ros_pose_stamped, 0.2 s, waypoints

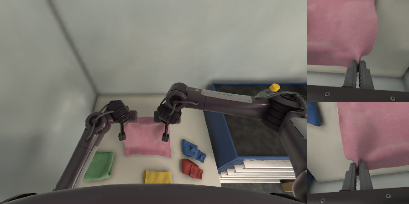R 465 -58 1009, 35 0 -94, 5 100 2, 5. L 470 126 1009, 35 -1 -94, 1 100 0, 5. Base. Head 0 54. Camera 128 0 1642, 58 0 -82, 0 -100 0
right_pose: {position: {x: 0.4653, y: -0.0576, z: 1.0092}, orientation: {x: 0.026, y: 0.983, z: 0.006, w: 0.179}}
right_gripper: {position: 0.0055}
left_pose: {position: {x: 0.4705, y: 0.1258, z: 1.0091}, orientation: {x: 0.006, y: 0.984, z: -0.002, w: 0.179}}
left_gripper: {position: 0.0049}
base: {forward: 0.0000, left: 0.0000, turn_left: 0.000}
head: {pan: 0.000, tilt: 0.950}

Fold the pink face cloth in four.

right_pose: {position: {x: 0.4816, y: -0.0571, z: 1.0700}, orientation: {x: 0.010, y: 0.981, z: 0.003, w: 0.196}}
right_gripper: {position: 0.0070}
left_pose: {position: {x: 0.4819, y: 0.1270, z: 1.0694}, orientation: {x: 0.000, y: 0.981, z: -0.001, w: 0.196}}
left_gripper: {position: 0.0061}
base: {forward: 0.0002, left: -0.0001, turn_left: 0.000}
head: {pan: 0.007, tilt: 0.948}
